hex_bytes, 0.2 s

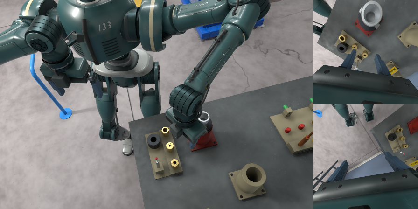R -273 510 400, 0 100 0, 99 0 -14, 110. L 27 654 310, 0 100 1, 65 1 -76, 55. Base. Camera 810, -8 83 56, 100 9 0

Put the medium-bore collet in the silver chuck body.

80080080080080080000066C8279BB8018046AF7EF800800800
